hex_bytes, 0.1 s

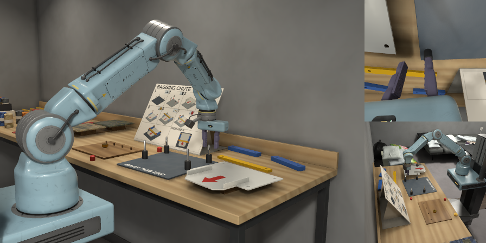R 89 295 1334, 0 100 1, -85 0 52, 34. Base. Camera 379, 0 16 99, 100 -1 0

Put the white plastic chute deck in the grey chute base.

8F475B7D480B8058BB86F800800800
